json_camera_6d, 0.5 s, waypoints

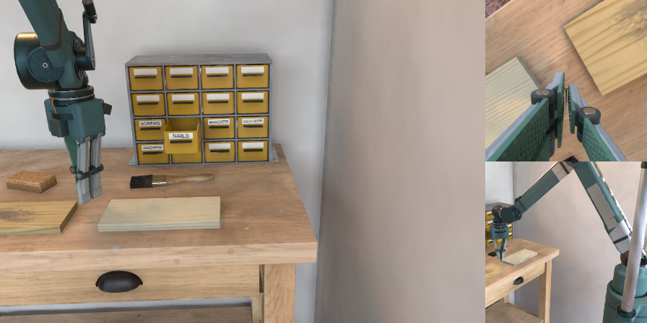R -351 65 979, 1 93 36, -87 -17 47, 5. Camera 480, -1 -93 -37
{"arm": {"position": [-0.351, 0.065, 0.979], "rotation": [-0.494, 0.320, -0.808, -0.869, -0.167, 0.465], "gripper": 0.005}}

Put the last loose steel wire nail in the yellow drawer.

{"arm": {"position": [-0.253, -0.089, 1.051], "rotation": [-0.891, 0.176, -0.419, -0.454, -0.306, 0.837], "gripper": 0.000}}
